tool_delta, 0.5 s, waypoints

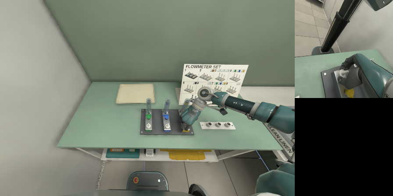R 234 565 250, 1 100 -1, -74 0 -67, 19, tips 16 28 124, 24 62 125, 6 63 125, -10 43 56, -22 42 51. Base. Camera 1475, 0 77 64, 100 0 0

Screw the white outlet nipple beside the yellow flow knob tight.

R497500498499499565506t500497500i500505500m500504500r500500500l501499501 B500500501
